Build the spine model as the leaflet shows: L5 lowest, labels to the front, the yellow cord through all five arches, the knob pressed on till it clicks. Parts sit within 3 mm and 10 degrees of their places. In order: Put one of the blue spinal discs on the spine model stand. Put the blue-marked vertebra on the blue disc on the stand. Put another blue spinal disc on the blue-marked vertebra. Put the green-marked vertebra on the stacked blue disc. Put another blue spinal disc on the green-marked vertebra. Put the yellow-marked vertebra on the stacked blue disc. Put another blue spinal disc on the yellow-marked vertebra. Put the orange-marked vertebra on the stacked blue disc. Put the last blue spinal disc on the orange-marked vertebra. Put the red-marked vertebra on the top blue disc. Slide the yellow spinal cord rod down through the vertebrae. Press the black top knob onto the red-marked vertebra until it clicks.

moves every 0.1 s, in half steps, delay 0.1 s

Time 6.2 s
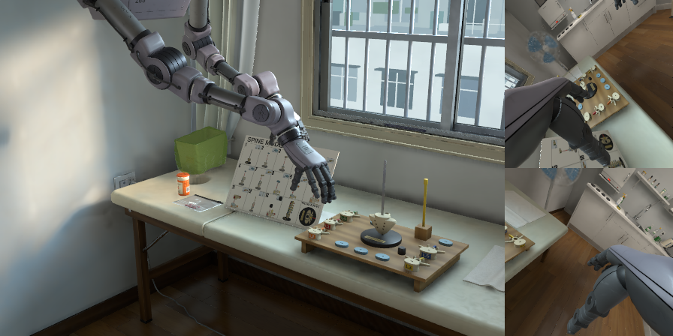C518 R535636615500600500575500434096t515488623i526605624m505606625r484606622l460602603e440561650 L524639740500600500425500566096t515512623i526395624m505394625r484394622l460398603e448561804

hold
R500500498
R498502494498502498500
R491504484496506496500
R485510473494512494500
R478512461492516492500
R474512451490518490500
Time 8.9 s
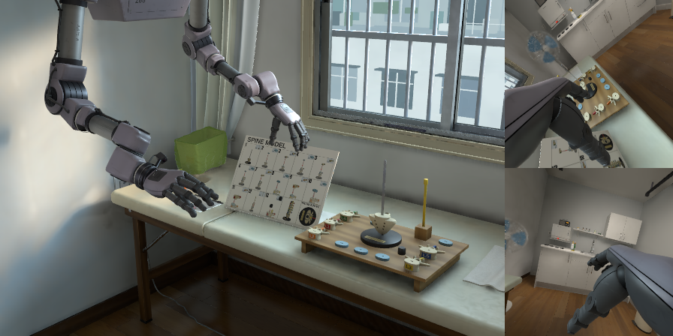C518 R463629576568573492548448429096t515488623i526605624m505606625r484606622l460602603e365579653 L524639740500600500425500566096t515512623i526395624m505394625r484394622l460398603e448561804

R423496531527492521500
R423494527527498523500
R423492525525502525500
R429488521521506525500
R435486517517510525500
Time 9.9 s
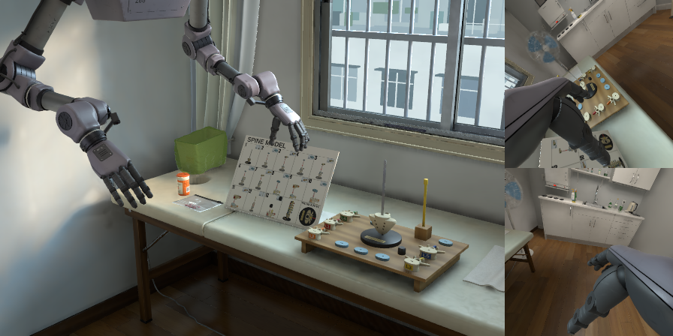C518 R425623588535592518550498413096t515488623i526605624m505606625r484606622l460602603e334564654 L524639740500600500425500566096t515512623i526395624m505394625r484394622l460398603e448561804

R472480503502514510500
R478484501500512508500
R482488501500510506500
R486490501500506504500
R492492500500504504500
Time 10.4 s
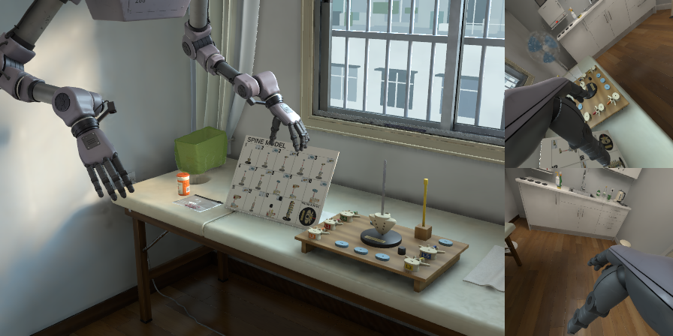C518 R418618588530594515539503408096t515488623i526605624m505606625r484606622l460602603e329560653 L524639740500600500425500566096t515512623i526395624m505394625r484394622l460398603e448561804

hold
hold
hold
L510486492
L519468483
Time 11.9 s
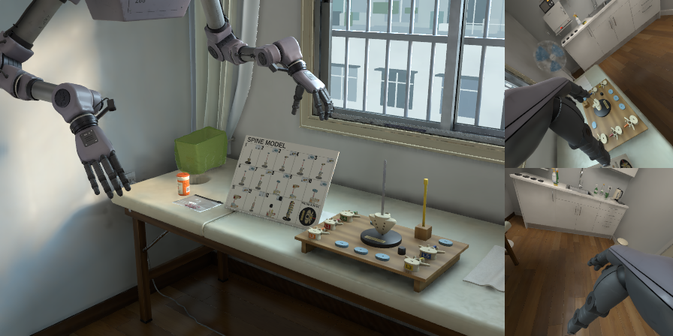C518 R417618588529595515538503407096t515488623i526605624m505606625r484606622l460602603e329560653 L544606723500600500425500566096t515512623i526395624m505394625r484394622l460398603e476563801

L544428462
L544430462
L543432464
L541434466
L535442471
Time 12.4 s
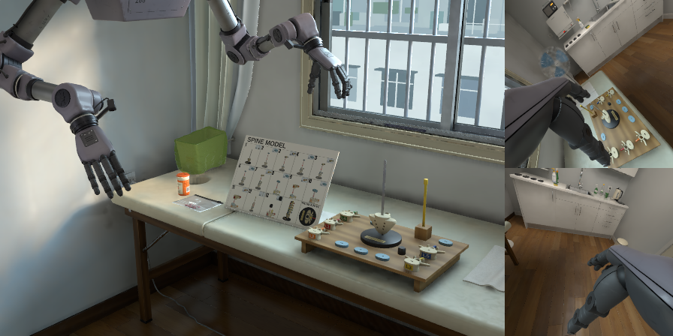C518 R417618588529595515538503407096t515488623i526605624m505606625r484606622l460602603e329560653 L556587713500600500425500566096t515512623i526395624m505394625r484394622l460398603e492565789

L527454475
L521466481
L513476487
L506488494
L502498498
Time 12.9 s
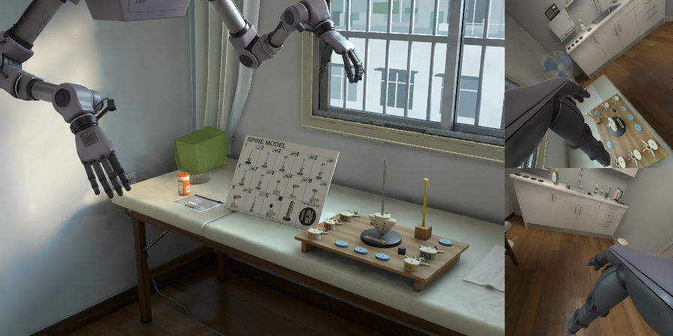C518 R417618588529595515538503407096t515488623i526605624m505606625r484606622l460602603e329560653 L562577707500600500425500566096t515512623i526395624m505394625r484394622l460398603e498567780

hold
hold
hold
B501500504
B502499511
B504498518
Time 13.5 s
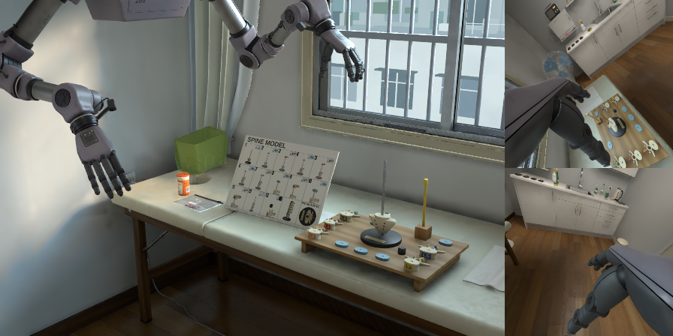C518 R418618588529595515538503408096t515488623i526605624m505606625r484606622l460602603e330560651 L562577708500600500424500565096t515512623i526395624m505394625r484394622l460398603e498567780

B505497526
B507496533
B508495540
B510495547
B512494554
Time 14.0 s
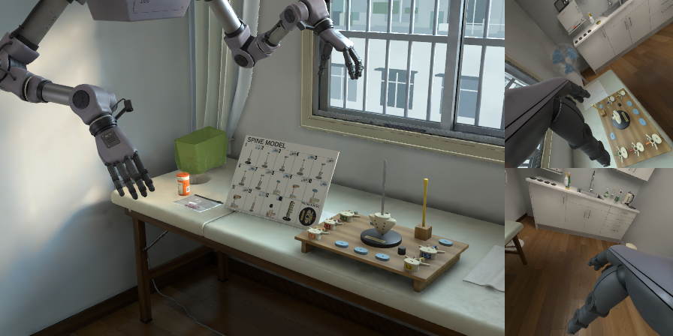C518 R435618586527595519549503413096t515488623i526605624m505606625r484606622l460602603e341560636 L563577722500600500417500556096t515512623i526395624m505394625r484394622l460398603e490567787

B513493559
B513493565
B514493568
B515493572
B517492577
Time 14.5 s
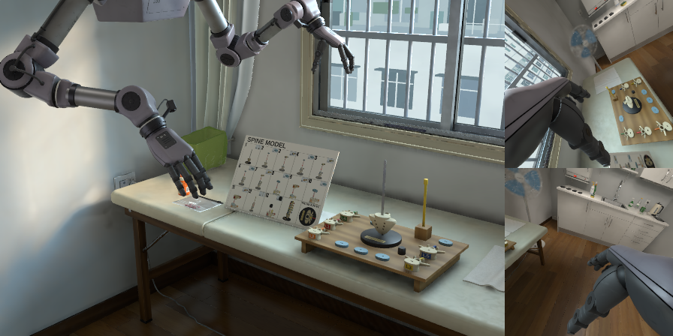C518 R464618586522595524566503425096t515488623i526605624m505606625r484606622l460602603e359560618 L561577747500600500407500537096t515512623i526395624m505394625r484394622l460398603e477566794

B517492579
B517491581
B518491584
B518491585
B518492584
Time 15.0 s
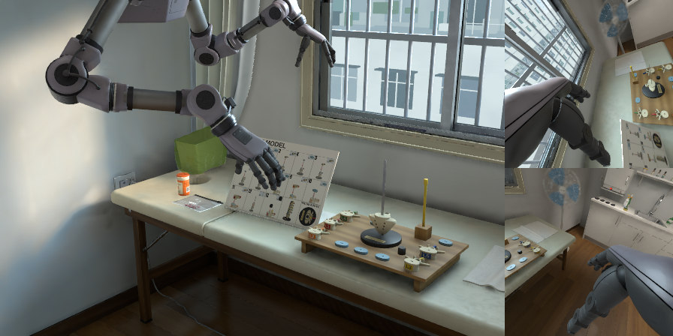C518 R505618597514595529586503448096t515488623i526605624m505606625r484606622l460602603e395560596 L550577780500600500400500508096t515512623i526395624m505394625r484394622l460398603e455566800

B518492584
B517492582
B516492579
B516492578
B516492574
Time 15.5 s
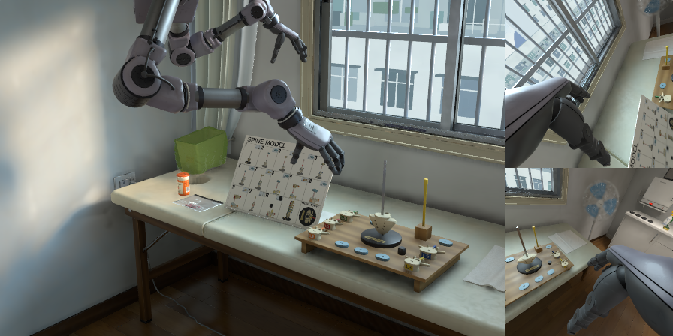C518 R544618624503595532598503480096t515488623i526605624m505606625r484606622l460602603e445560587 L525577811500600500403500474096t515512623i526395624m505394625r484394622l460398603e427566798

B515492569
B514493565
B512494559
B511494553
B510495547
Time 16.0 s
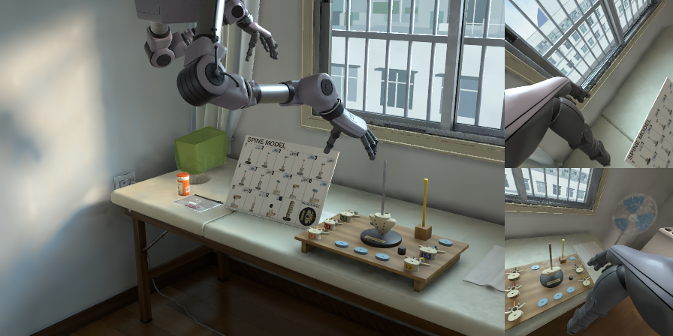C518 R566618651495595532600503505096t515488623i526605624m505606625r484606622l460602603e478560590 L502577828500600500413500451096t515512623i526395624m505394625r484394622l460398603e411566791

B509495540
B507496533
B505497526
B503498518
B502499511
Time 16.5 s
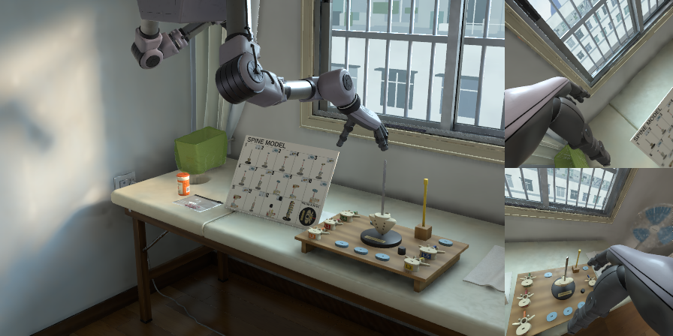C518 R574618667491595531598503518096t515488623i526605624m505606625r484606622l460602603e493560594 L488577834500600500420500440096t515512623i526395624m505394625r484394622l460398603e404567786

hold
hold
hold
hold
hold
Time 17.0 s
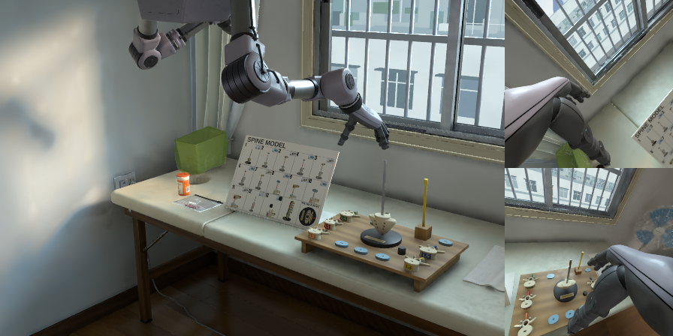C518 R575618669491595531598503519096t515488623i526605624m505606625r484606622l460602603e494560595 L486577834500600500421500439096t515512623i526395624m505394625r484394622l460398603e403567786

hold
R500506500e500506500 L500506500e500506500
R500516500e500516500 L500516500e500516500
R500524500e500526500 L500526500e500526500
R500532500e500534500 L500532500e500534500
R500540500e499540502 L500540500e500540500
R500548500e497546505 L500548500e499544496
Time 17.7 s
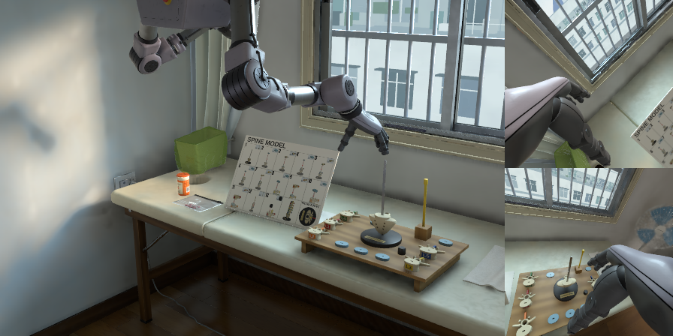C518 R575624669491595531598503519096t515488623i526605624m505606625r484606622l460602603e494567595 L486583834500600500421500439096t515512623i526395624m505394625r484394622l460398603e403574786

R500554500e496548507 L500554500e501546494
R500548500e497546505 L500548500e499544496
R500540500e500540500 L500540500e500540500
R500538500e500540500 L500538500e500540500
R500538500e500538498 L500536500e500540502
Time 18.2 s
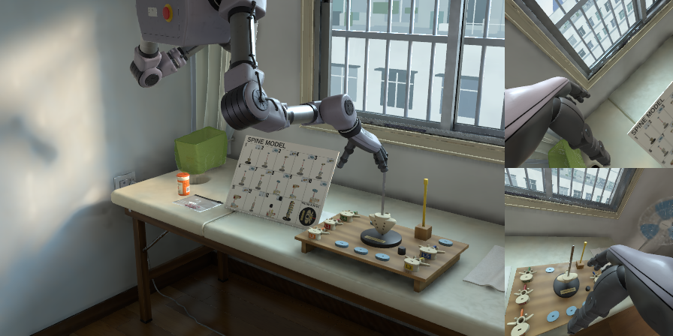C518 R575636669491595531598503519096t515488623i526605624m505606625r484606622l460602603e493577596 L486595834500600500421500439096t515512623i526395624m505394625r484394622l460398603e403584785

R500540500e500542500 L500540500e500540500
R500540500e500540500 L500540500e500540500
R500538500e500540500 L500538500e500540500
R500540500e500540500 L500540500e500540500
R500540500e500540500 L500540500e500540500
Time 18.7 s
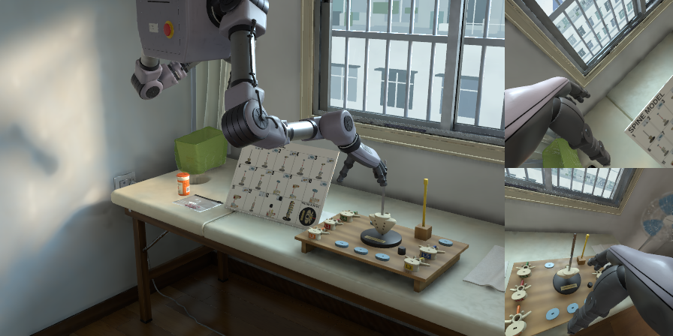C518 R575648669491595531598503519096t515488623i526605624m505606625r484606622l460602603e493590596 L486606834500600500421500439096t515512623i526395624m505394625r484394622l460398603e403597785

R500540500e500540500 L500540500e498540500
R500540500e500540500 L500540500e500540500
R500538500e500540500 L500538500e500540500
R500540500e500542500 L500542500e500540500
R500538500e501540498 L500538500e500540502
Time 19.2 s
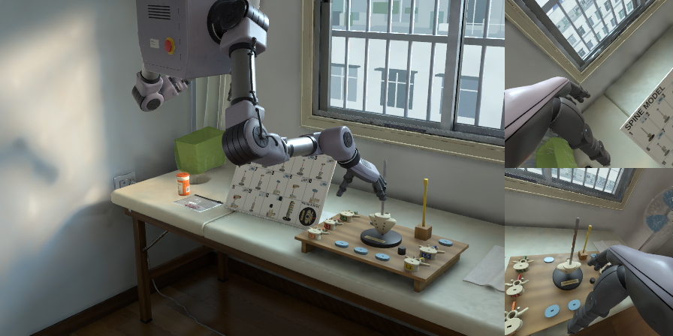C518 R575659669491595531598503519096t515488623i526605624m505606625r484606622l460602603e493601596 L486617834500600500421500439096t515512623i526395624m505394625r484394622l460398603e403608785

R500542500e500542500 L500542500e500542500
R500542500e500542500 L500540500e500540500
R500544500e500542500 L500542500e500542500
R500540500e500540500 L500540500e500542500
R500538500e501538498 L500538500e500540500
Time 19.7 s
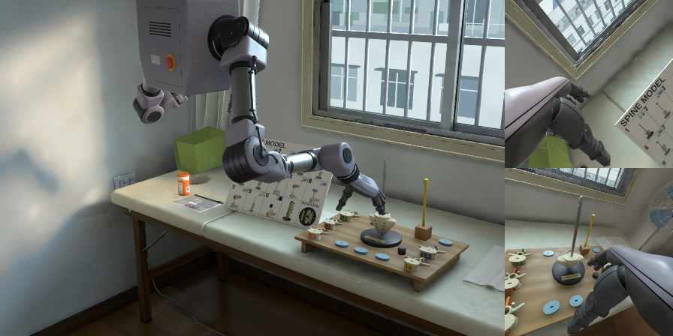C518 R575670669491595531598503519096t515488623i526605624m505606625r484606622l460602603e493612596 L486629834500600500421500439096t515512623i526395624m505394625r484394622l460398603e403619785

R500540500e500540500 L500540500e500540500
R500538500e500540500 L500540500e500540500
R500536500e501538498 L500538500e499540502
R500526500e506532490 L500526500e498534509
R500518500e504522493 L500516500e499524506
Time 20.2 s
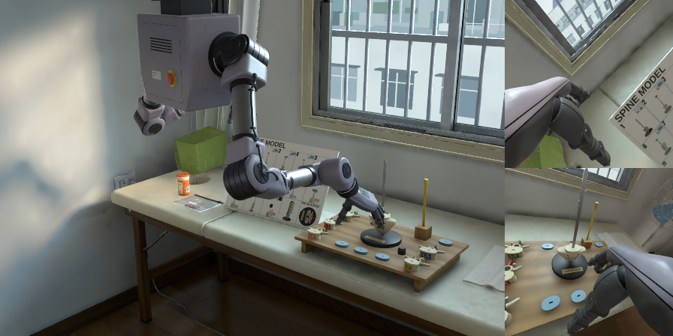C518 R575680669491595531598503519096t515488623i526605624m505606625r484606622l460602603e494623595 L486639834500600500421500439096t515512623i526395624m505394625r484394622l460398603e403629786

R500508500 L500508500
hold
hold
R500502500
hold
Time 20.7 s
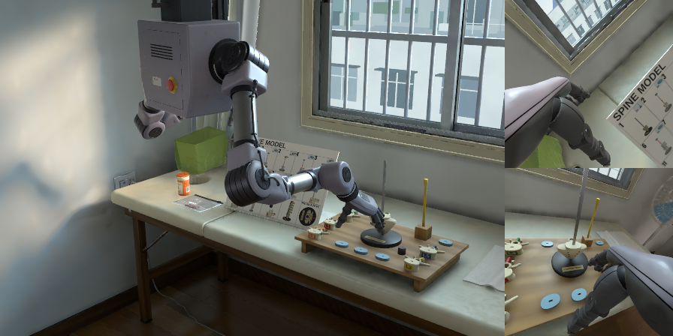C518 R575682669491595531598503519096t515488623i526605624m505606625r484606622l460602603e494624595 L486641834500600500421500439096t515512623i526395624m505394625r484394622l460398603e403630786

hold
E489499
E467498
E436495
E404493
E376491
